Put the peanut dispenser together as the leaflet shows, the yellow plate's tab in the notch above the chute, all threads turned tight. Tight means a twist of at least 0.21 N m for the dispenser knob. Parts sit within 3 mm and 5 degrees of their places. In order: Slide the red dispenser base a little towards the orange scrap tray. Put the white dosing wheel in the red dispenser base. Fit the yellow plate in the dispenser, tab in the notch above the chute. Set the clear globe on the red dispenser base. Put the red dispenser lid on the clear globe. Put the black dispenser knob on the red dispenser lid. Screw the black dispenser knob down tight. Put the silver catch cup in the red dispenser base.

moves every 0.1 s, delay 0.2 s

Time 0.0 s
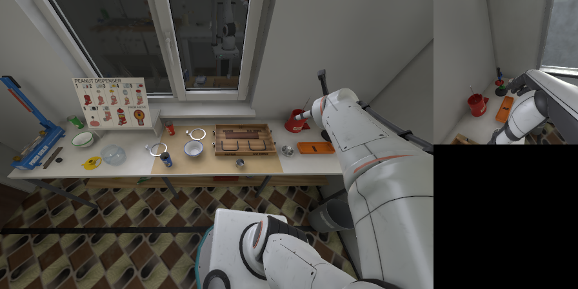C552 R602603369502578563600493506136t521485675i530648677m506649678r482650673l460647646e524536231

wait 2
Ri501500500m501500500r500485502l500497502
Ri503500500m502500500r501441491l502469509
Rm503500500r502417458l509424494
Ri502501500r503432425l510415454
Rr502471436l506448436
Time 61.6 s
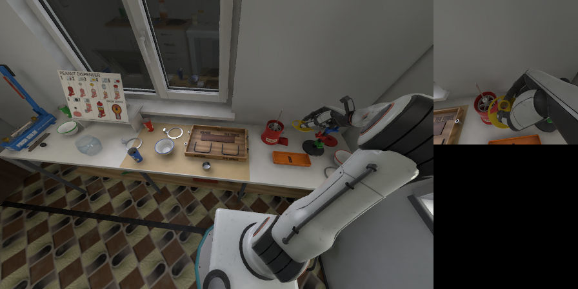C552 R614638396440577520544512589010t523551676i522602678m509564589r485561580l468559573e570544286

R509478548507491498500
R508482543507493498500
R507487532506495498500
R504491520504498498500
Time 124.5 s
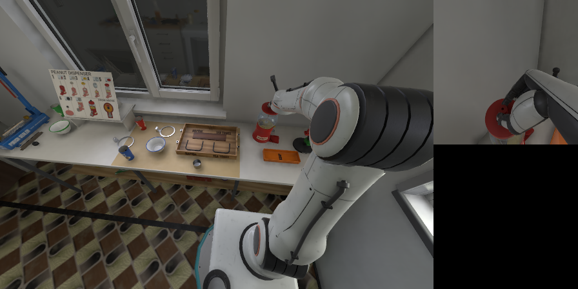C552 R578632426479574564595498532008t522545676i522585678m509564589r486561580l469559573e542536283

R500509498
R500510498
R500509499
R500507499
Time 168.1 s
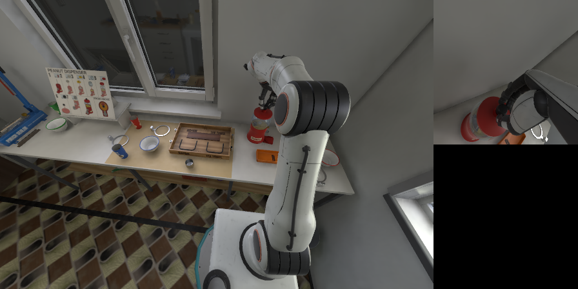C552 R567633425499600501594501534022t521542677i534586678m509585677r486561579l469559572e537547307

R500500500499508500500t501499500i500502500m500502500
R500499499499491500500t502499500i499503500m500502500
R501499499500477500500t501498500i500503500m500502500
R501499499500467500500t501494500i500508500m500508500r500500504l501498504
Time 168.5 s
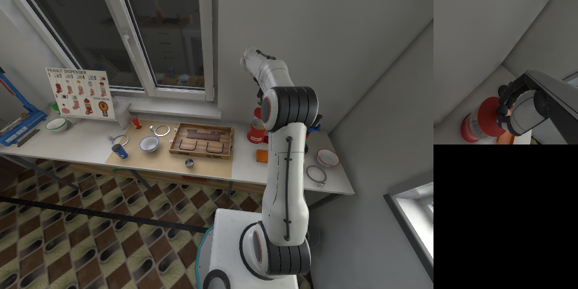C552 R567634425500600501600500498025t519540677i535587678m509587678r486560579l469559572e536556317

R500499498500460500500t500496500r500498505l500498504
R499498498501458501500t500499500i499504500r500496506l501497508
R500498498502459501500t500502500r500498508l500499505
R500498499502461501500l500500504
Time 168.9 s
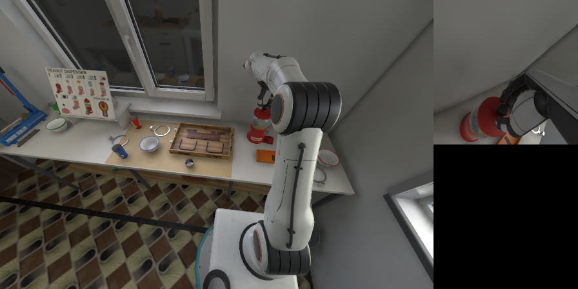C552 R567634426501600499590500543038t521535677i535595678m509594678r486560583l469558576e537547306

R500498499501467501500r500501505l501500502
R501498499501474501500r500500503l501500502
R501498499502476501500r500500503l501500502
R501499498502477501500l500500502
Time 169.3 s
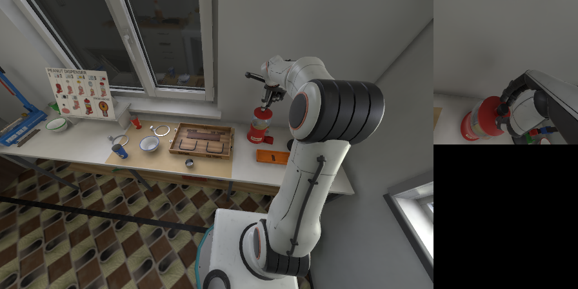C552 R566634426500600499557501582037t521537677i534596678m509596678r486557591l469556581e541541296

R501498498501477501500
R501498499501478501500l500499501
R501499500501478501500
R501499499500477501500
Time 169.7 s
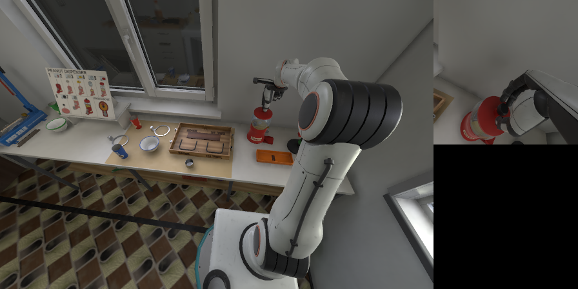C552 R566634425501600499520501598037t521537677i534596678m509596678r486557594l469556584e544541294

R500499499500475501500l501500500
R500498500500474502500
R500499499500473502500
R500499499500468501500
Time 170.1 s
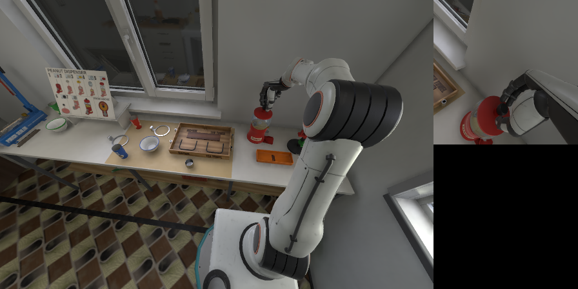C552 R567634425501600499489501599037t521537677i534596678m509596678r486557594l469555585e548543297

R499499499500464501500
R500499500500462502500t500506500i500494500m500495500
R500499499499462502500
R500500499499463501500t500506500i500493500m500495500
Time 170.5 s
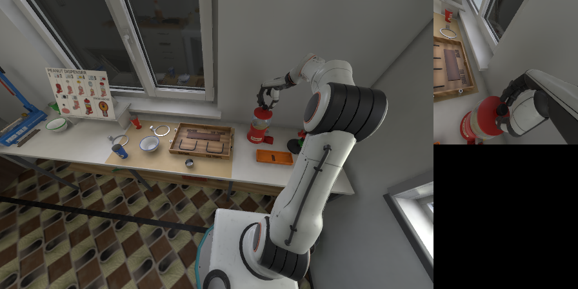C552 R567633426502600500447501585037t521537677i534596678m509596678r486557594l470555584e555549306

R499500499499467501500t500506500i500494500m500495500
R499499499498471501500t500500499i500498499m500495500
R499500499498481501500t500500499i500499499m500495500
R499500498t500504499i499495499m500499500
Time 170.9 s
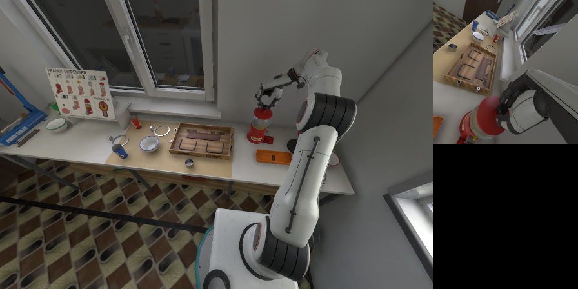C552 R567633425501600501408500539025t521543677i534589679m509589678r486557594l470555584e561564320

R500499497499499501500t500511498i499493499m500499499r500500498l500500498
R500499498t501516497i499490498m500496498r500500496l501500496
Rt502518495i499490497m499493497r500500496
Rr500500496l501501496
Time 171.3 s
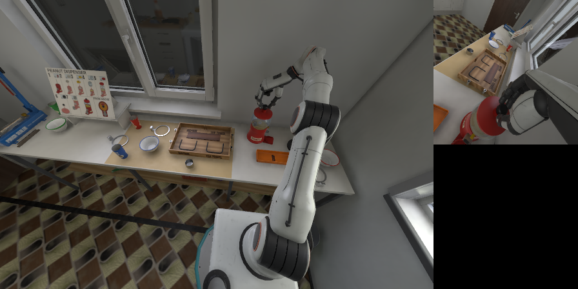C552 R566633425500600500403500522024t521542677i534589679m509586678r486557594l470555584e563573326

R499499498500509500500i498490497r500500496l501501496
R499499498500520500500m500494497r499500496
R499499498500529499500r499501496l500501497
R499499498501535499500t505517496r500501496l500501497
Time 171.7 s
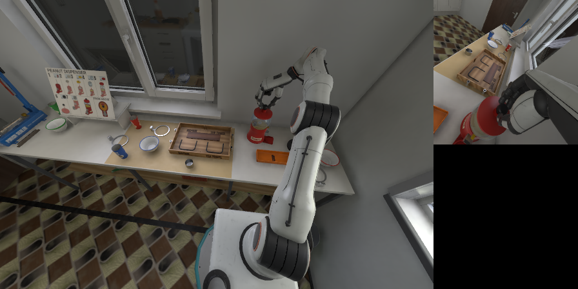C552 R566634425499600500403500524021t520544677i534588679m508586677r486557589l470556579e563571324

R499499498501537499500
R499499498501538500500r500501496l500501497
R499499498502538499500
R499499498502535499500
